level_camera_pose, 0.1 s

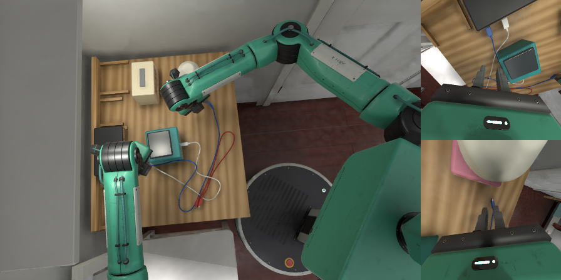R -28 923 345, 36 90 24, 76 -43 50, 14. L -210 819 97, 0 100 1, 48 0 88, 25. Base. Camera 977, 0 98 22, 100 0 0
R493731336536590524576457550014 L447705274500600501548500588025 B500500500

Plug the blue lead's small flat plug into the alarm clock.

R493732336
